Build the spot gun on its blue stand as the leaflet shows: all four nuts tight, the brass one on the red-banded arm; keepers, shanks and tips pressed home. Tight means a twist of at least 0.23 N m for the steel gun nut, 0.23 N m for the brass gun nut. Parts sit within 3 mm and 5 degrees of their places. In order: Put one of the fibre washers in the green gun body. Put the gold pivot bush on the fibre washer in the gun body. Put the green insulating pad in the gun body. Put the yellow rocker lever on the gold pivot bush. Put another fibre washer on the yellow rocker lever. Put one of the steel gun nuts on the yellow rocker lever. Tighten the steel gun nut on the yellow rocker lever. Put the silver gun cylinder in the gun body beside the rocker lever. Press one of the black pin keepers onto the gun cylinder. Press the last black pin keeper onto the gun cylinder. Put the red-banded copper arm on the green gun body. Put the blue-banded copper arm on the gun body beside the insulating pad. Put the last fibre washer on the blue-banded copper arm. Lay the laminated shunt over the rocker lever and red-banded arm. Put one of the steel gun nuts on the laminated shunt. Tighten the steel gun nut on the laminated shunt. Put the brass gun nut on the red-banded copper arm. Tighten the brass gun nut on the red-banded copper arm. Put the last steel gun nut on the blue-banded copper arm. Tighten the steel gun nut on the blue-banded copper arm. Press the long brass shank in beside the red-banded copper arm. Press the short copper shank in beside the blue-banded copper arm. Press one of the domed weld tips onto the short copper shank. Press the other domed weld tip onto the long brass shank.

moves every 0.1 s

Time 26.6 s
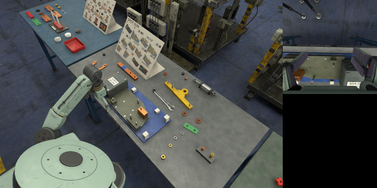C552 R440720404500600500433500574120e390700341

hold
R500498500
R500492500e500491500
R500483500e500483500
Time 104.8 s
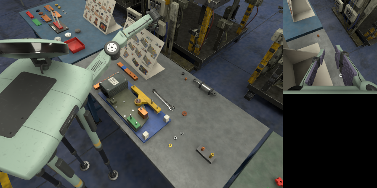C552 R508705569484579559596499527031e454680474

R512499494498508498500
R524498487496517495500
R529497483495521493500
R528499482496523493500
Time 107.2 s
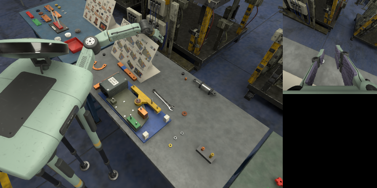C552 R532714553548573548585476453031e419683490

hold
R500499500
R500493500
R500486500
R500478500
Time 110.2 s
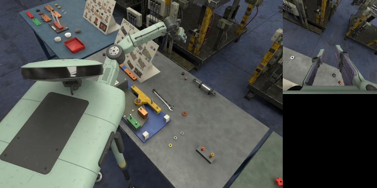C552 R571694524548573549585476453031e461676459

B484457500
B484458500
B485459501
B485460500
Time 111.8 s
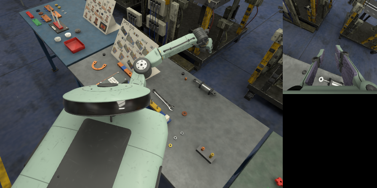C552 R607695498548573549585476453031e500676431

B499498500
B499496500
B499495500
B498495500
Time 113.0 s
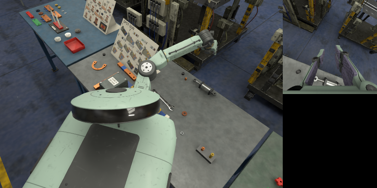C552 R614695492548573549585476453031e506676426

B496490500
B496490500
B496490500
B496490500
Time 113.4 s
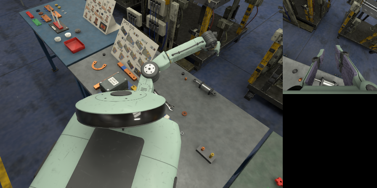C552 R618695490548573549585476453031e510676424

B496490500
B497490500
B497490500
B496490500
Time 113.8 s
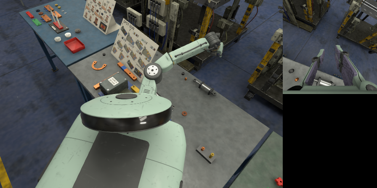C552 R622695487548573549585476453031e514676421

B496490500
B497491500
B497492500
B497492500
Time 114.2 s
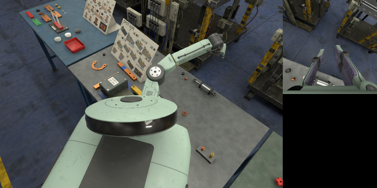C552 R625695485548573549585476453031e517676418

B497493500
B498493500
B498494500
B498495500
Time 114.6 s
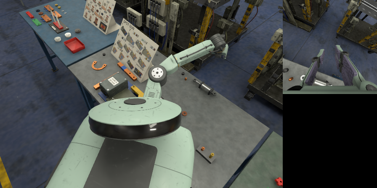C552 R628695483548573549585476453031e520676417

B498496500
B499496500
B499497500
hold
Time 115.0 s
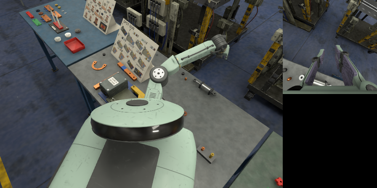C552 R629695482548573549585476453031e521676415

hold
hold
hold
hold
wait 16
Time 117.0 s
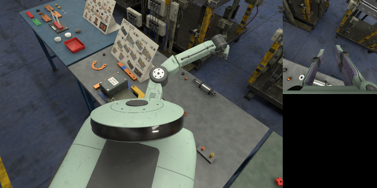C552 R629695482548573549585476453031e521676415

R488504507499496501500
R475509516498492503500
R463514524498488504500
R456517529498485504500e483499503
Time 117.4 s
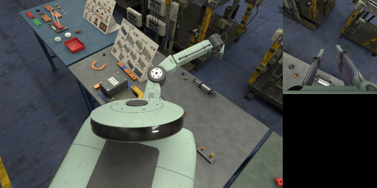C552 R622697486542575551589477461031e518677416

R451519532499483504500e482499503
R450519533500482504500e484501503
R450522534501481503500e486504504
R452522534502481502500e488505504
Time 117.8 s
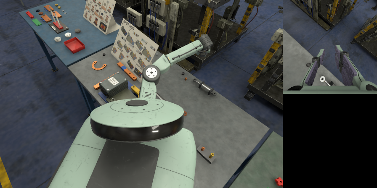C552 R601705500524578559597482485031e510677418

R451522535503481502500e488506503
R452522534504481501500e490507504
R452523535506482500500e489510505
R453524535507482500500e490511504
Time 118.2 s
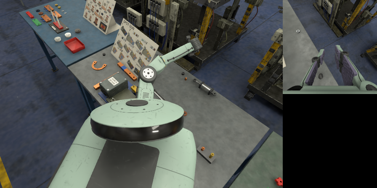C552 R577716517502574568597483515031e505681420

R453524533509483500500e489512504
R453523532510483499500e489513504
R452523531511485498500e488515505
R452523531512485499500e490516504
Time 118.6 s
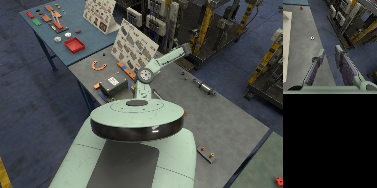C552 R559725529487565575592479534031e500686421

R456521527511487499500e492516504
R464518522510490499500e494513503
R473514517508493499500
R479510513506494499500
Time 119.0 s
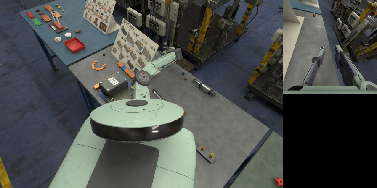C552 R540735541474553581584471546031e498693423

R489505507504497499500
hold
hold
hold
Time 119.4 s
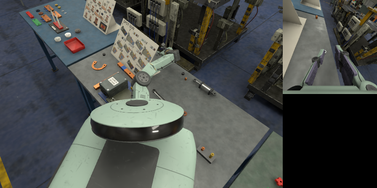C552 R537736543472550582582468547031e497694423

R500500500
R497502502
R492505506
R488509511
R487511513
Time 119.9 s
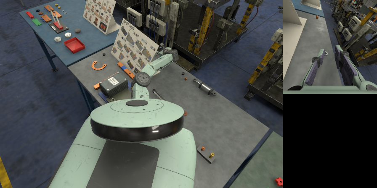C552 R534738545472550582582468547031e497696423

R489513511
R491514509500500500500
R495514505
R498512502
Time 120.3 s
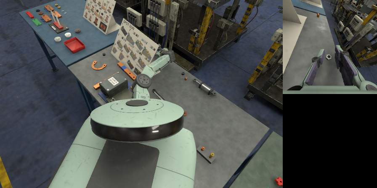C552 R530743549472551582582469548031e498701424

R500507501
hold
R500501500
hold
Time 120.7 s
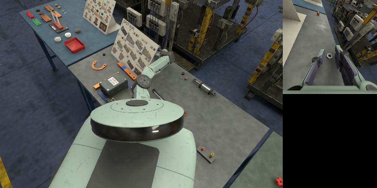C552 R530746549472550582582468548031e498702424

hold
R500501500500499501494
R500502499
R501502499
R500502500
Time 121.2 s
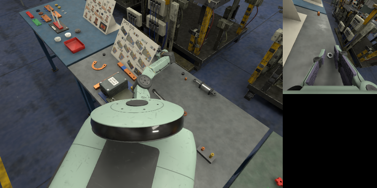C552 R530746549471550581582469548025e499702424

hold
R500502500
hold
R500502500
R500503500
R500504500
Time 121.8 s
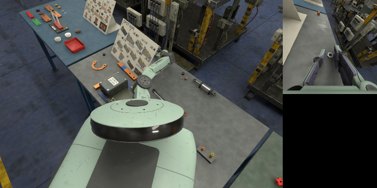C552 R530747549471550582582469548025e499703424

hold
R500501500
hold
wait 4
R500501500499500500483
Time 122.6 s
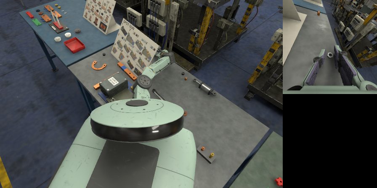C552 R530747549471550582582469548025e499703424

hold
hold
hold
hold
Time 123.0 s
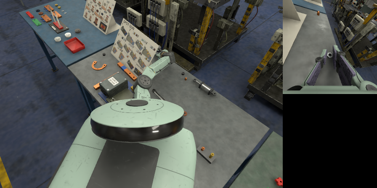C552 R530747549471550581582469548016e499703424

hold
hold
hold
R500499497500500500500
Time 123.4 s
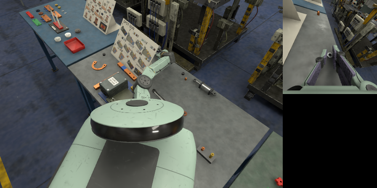C552 R530747549471550581582469548015e499703424

R503492489
R508486477
R513490462
R517490453
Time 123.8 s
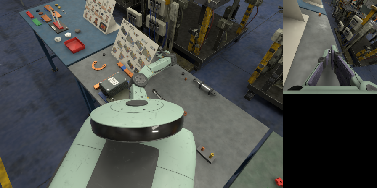C552 R533743542471550582582469548005e491697423

R519492448e482477494
R493504520500500500500
R484507543
hold
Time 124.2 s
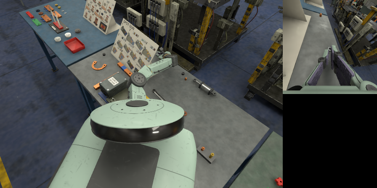C552 R533742538471549582582469548006e491697423

hold
hold
R502494498499498499525
R505487495498495499500
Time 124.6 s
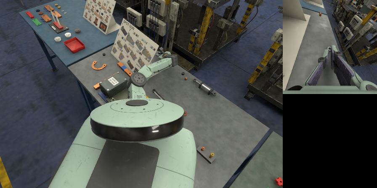C552 R534742539471551581581469549007e491696423

R508484490496488497500
R509490488494481496500
R510496487493478496500
R511497485494477497500
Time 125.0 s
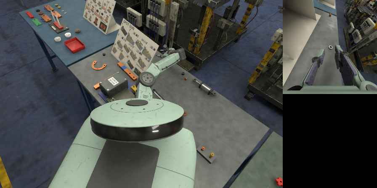C552 R538737534456558568565469569030e506696423

R512496483497481499500
R513496483498486500500
R507498490499492500500
hold
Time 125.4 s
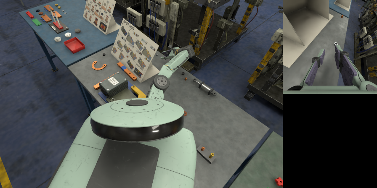C552 R542735528443562555549471582030e524699421

hold
R500500500
hold
B501501500
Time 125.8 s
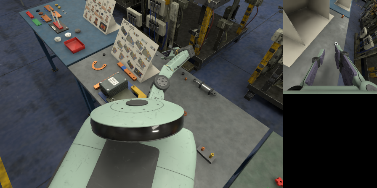C552 R542735528443561555548471583030e524699421

B506506500
B516515500
B525524500
B531529500
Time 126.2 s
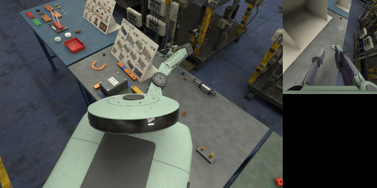C552 R538735535443561555549471582030e521699428

B530528500
B524523500
B513513500
hold
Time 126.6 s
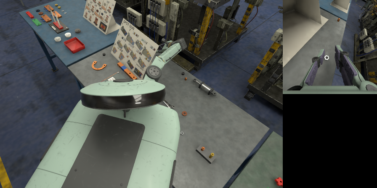C552 R531736548443562554548471583030e514699440

hold
hold
hold
hold
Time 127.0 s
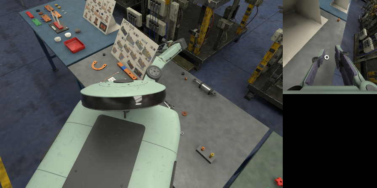C552 R532735547443561555548471583030e514699440

hold
hold
hold
R499508501500499500500
R497515502500498500500
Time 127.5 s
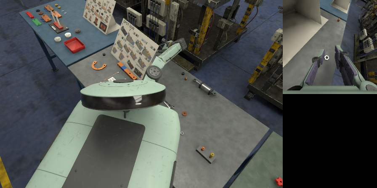C552 R531736547443561554548471583030e515700440

R497519502500498500500
R497518502500498500500
R499514501500498500500
R500512500
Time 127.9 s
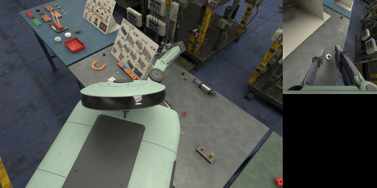C552 R530744548441562552545471584030e519705439

R500507500
hold
hold
hold
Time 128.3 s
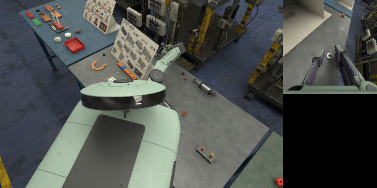C552 R530746548441562552545471585030e519706439

R500500500500499500495
R500501500
R501503500
hold
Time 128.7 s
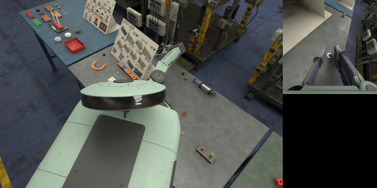C552 R530746548441562552544471585025e521707438

R500502500
hold
R500502500
R500503500
hold
R500500500
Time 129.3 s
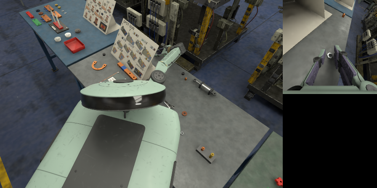C552 R530747548440561552544471585025e521707438

hold
hold
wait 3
R500501500500500500488
hold
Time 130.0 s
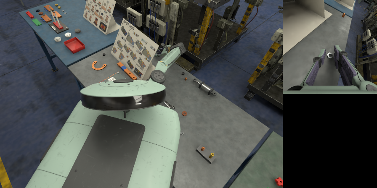C552 R530747548440561552544471585024e521707438

hold
R500500500
hold
hold
R500499499499500500495
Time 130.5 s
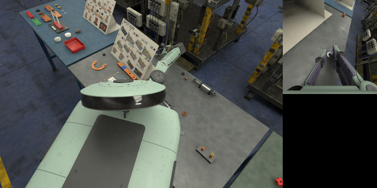C552 R530746548441561552544471585017e521707439

R501497497499501500500
R503495494500502500500
R503494489500503499500
R506495485499503499500
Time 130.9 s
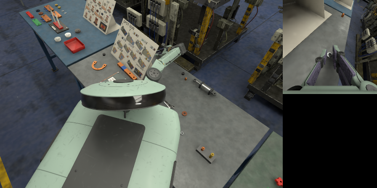C552 R532745545442562553547471584016e512703441

R507497481499503499500
R510498478499504499500
R511498474499505499500
R512499471498506500500
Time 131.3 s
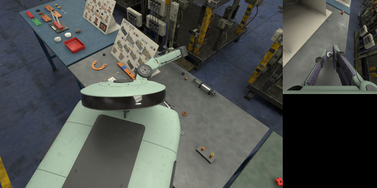C552 R535744538446563556551471581016e499699443

R514500468498506500500e480489500
R515500466499506499500
R516500461499507499500
R517500458499508500500
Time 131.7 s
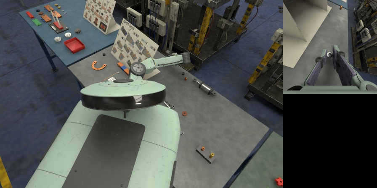C552 R542744521453564561560472575016e490695443

R517500456499509500500
R516500456499509500500e489491498
R515500455500509500500
R514500456500508500500
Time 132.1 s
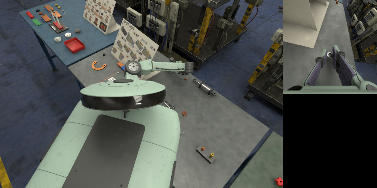C552 R548743504461564567569472567016e484691442

R513501458500508500500
R512501462500507501500
R511501466500506501500e505486497
R509502471500505501500e507478495
